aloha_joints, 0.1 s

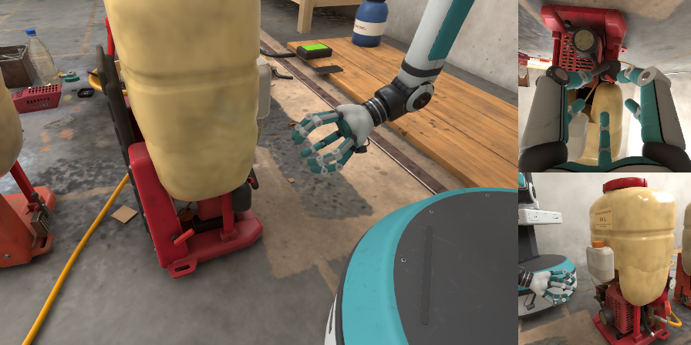R joints 60 76 97 -105 -64 -36, 452 -236 225, 66 58 -47, -20 74 64, 71, tips 0 -43 147, 41 -13 147, 26 36 147, -25 35 147, -40 -13 146. Torso joints 224. Camera 317 322 621, 32 -71 -63, -90 -43 3
[1.039, 1.324, 1.685, -1.826, -1.113, -0.620, 0.45, 0.000, -0.043, 0.147, 0.041, -0.013, 0.147, 0.026, 0.036, 0.147, -0.025, 0.035, 0.147, -0.040, -0.013, 0.146, 0.224]

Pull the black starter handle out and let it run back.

done
